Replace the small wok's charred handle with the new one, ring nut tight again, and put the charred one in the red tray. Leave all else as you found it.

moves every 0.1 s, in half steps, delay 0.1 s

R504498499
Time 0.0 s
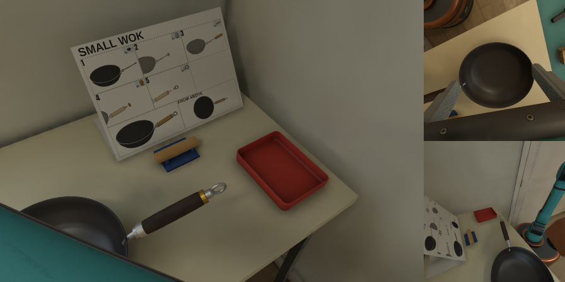C547 R437595274500600500407500462110

R513498506499506503500
R525496517497516505500
R551494540495532510500
R580494564492550513500
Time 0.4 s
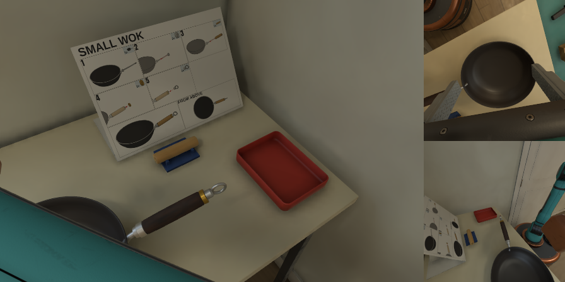C547 R440594277498600499404497471110

R604492585489566516500
R618492596487574517500
R621492597483578518500
R621492597480578517500
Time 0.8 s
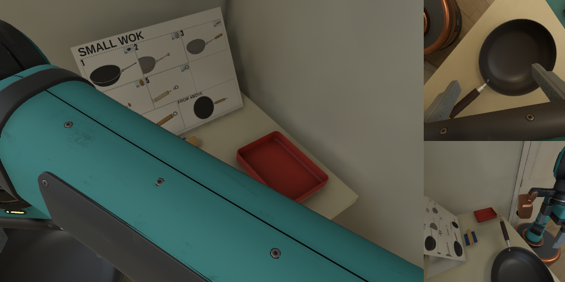C547 R459594293485599493402486513110

R618492596478576516500
R616492596477572514500
R613494593475570513500
R611492594474570511500
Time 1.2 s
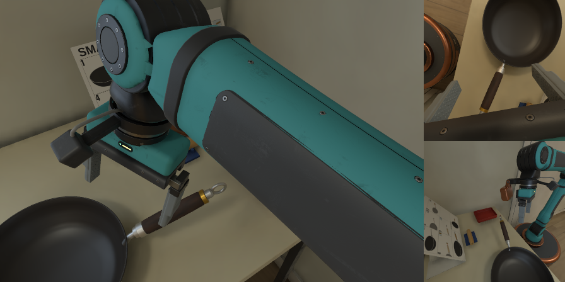C547 R479593310472595488419483556110

R611492594472568509500
R613492593469568508500
R607494589467564509500
R587494570473550507500
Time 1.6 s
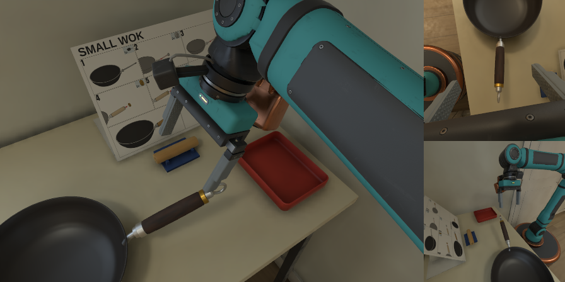C547 R498592326460590485450492586110

R561494549480534504500
R533496525490518501500
R514498510
hold
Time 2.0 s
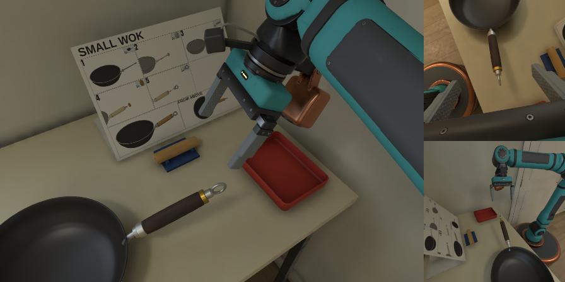C547 R506591332455588483464500593110

hold
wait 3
R501496497
hold
hold
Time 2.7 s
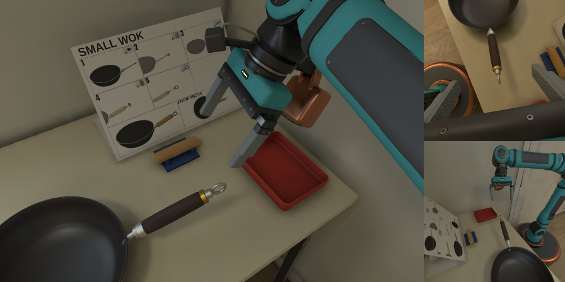C547 R506591333456588483464500593110

hold
R504510499496502508500
R509524501491504518460
R520548504484506533460
R527568506477506546460
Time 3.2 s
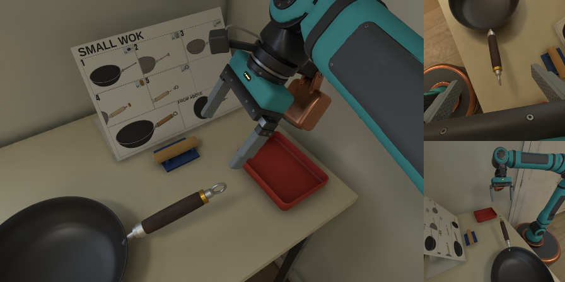C547 R507594333450585481466501594087

R535584510470508556470
R539588510468508561500
R539588510470508561500
R532584508472506556500
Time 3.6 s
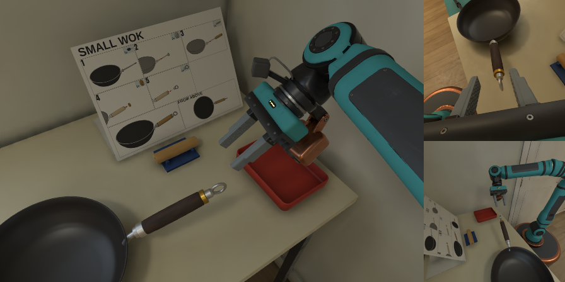C547 R512608335425559471469506595046

R518574503478504541500
R501562497484502527500
R489544491492500513500
R487528492
